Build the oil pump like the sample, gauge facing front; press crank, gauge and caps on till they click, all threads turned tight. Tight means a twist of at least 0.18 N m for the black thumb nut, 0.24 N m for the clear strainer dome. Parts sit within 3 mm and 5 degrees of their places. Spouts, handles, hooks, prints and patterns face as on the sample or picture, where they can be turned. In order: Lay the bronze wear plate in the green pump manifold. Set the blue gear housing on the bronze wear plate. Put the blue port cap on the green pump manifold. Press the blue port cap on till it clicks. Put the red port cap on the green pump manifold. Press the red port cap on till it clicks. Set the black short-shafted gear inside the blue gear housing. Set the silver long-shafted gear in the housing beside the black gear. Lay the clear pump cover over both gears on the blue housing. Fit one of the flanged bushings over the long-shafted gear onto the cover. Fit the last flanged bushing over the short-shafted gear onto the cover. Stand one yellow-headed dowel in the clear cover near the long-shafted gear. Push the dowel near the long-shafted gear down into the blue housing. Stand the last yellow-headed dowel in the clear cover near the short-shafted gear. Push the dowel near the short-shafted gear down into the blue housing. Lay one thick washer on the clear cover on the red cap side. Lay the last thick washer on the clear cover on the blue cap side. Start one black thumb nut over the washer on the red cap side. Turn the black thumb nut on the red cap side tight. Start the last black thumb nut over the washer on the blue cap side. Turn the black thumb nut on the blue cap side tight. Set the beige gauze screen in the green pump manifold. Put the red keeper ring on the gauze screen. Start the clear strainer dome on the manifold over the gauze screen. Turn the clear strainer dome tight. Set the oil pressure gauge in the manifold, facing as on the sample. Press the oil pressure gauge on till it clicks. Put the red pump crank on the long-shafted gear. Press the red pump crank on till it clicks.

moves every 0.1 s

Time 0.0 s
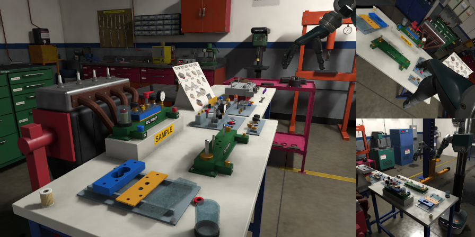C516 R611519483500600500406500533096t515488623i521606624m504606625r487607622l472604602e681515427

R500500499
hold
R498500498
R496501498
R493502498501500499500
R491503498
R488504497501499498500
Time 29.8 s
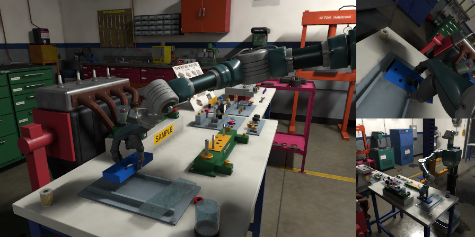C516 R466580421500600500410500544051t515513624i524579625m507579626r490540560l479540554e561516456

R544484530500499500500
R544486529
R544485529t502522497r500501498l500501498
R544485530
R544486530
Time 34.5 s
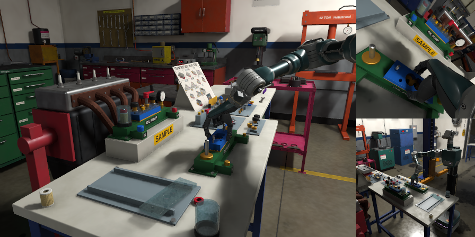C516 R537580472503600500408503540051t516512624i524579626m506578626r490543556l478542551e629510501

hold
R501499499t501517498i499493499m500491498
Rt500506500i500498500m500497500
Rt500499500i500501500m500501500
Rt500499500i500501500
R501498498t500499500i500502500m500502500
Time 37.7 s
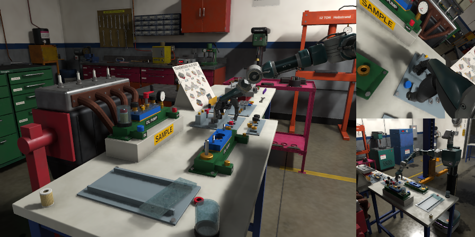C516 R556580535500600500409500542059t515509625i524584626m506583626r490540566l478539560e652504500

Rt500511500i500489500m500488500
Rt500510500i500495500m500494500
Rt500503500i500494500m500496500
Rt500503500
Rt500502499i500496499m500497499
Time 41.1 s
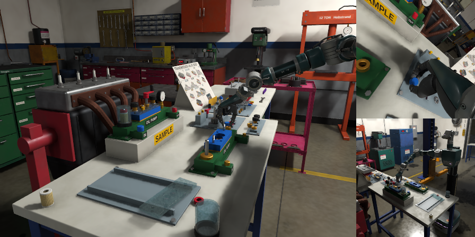C516 R556585535500600500410500544017t515530625i524561626m506563625r490540561l479540556e651505500

R499451493500511500500l501501498
R498450483500514500500t502511497m500496499r500501497l500501498
R495460469500515499500t502512497l500501498
R492474456500515499500i498494498l500500498
R490487447500514500500m500495498r500501499l500501498
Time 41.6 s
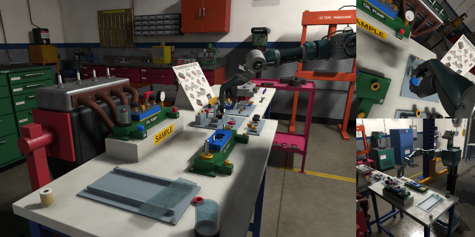C516 R555565527500600500421501562017t515530624i524561626m506563625r490541558l479541553e655502499

R490496444500513500500
R491501443500512499500
R490503443500512500500i499493498r499501499e472501505
R490503443500512500500e467500505
R490502444500512500500
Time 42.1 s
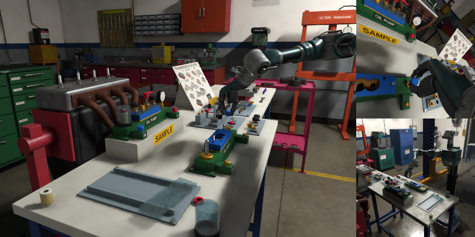C516 R549564495500600500439500579017t515530624i524561626m506563625r490542556l478542551e643503501

R491502444500512499500
R491503443499512499500
R491503443499512500500
R490502443500512500500
R491502443500512499500e438509484
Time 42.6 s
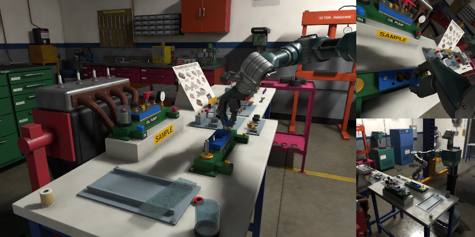C516 R544566466500600500458500591017t515530624i524561626m506563625r490542556l478542551e616507499

R491503443500512499500e436500479
R491505444500512500500e435488473
R490509445500513500500t500511497r500501499e435483466
R492515452500513500500e444487464
R495523464500513500500e457494467
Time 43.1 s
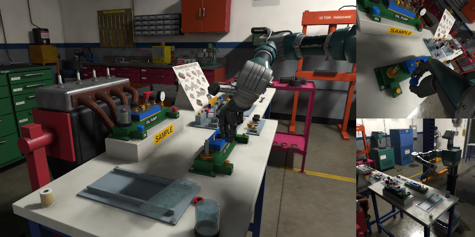C516 R539570439500600500479500598017t515530624i524561626m506563625r490543556l478542551e582503484

R498525478500510500500e472497476
R499521489500507500500e483495485
R500514496499504500500e489492491
R500508498e495493495
R501503499e498495499
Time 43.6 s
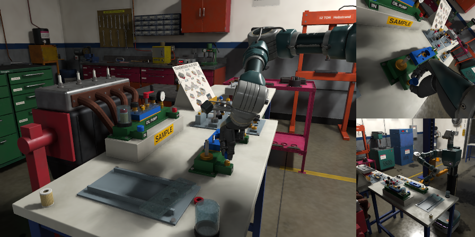C516 R539580433500600500490500600017t514531624i524561626m506563625r490543556l478542551e573500475

R500501499500500500500e499498499
hold
hold
R501499499
hold
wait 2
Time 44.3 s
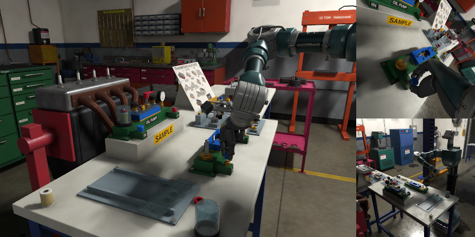C516 R539580433500600499490501600017t514531624i524561626m506563625r490543556l478542551e573500475

R499502498502500499500
R498504498
R498506498502500499500
R499505499
R501506499
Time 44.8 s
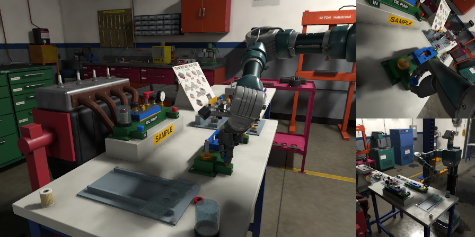C516 R538582433502600502490498600017t514531624i524561626m506563625r490543556l478542551e571501473

R501506498
R501506498
R500504498
hold
hold
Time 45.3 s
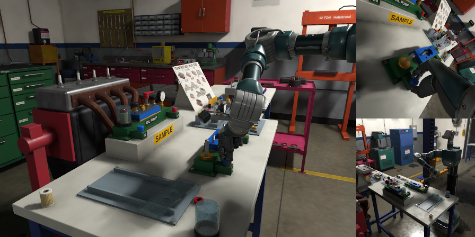C516 R538585433502600502490498600017t514531624i524561626m506564625r490543556l478542551e571502473

R501500498
Rt502511497
Rt502508498i499495499m500496499
R501499498t501503500i500498500m500499500
Rt500499500i500501500m500501500
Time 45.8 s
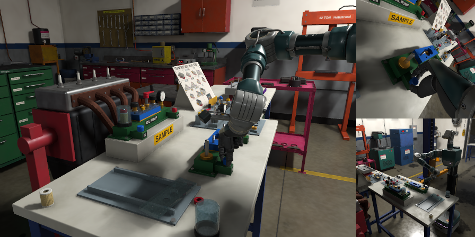C516 R538584433501600502490498600018t514530625i524562626m506565625r490543556l478542551e571502473

R500498498t499498500
R500499498i499501499m500501499
R500499498t500497500i500502500m500502500
R501498498t500495500i500506500m500505500r500499501l500499501
R501494499t501496500i500507500m500506500r500499502
